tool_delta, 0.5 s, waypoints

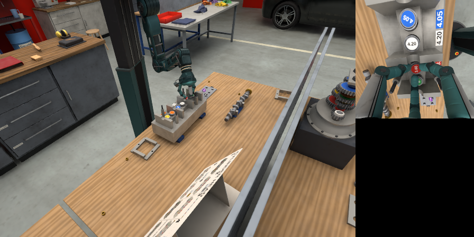R 24 649 960, 1 100 -4, -29 4 96, 23, tips 0 -18 151, 17 10 152, -19 11 152. Base. Camera 799, -4 65 76, 100 6 0

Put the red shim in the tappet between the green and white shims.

R501498490500500500511t500490503i504502501m499501501 B500500500
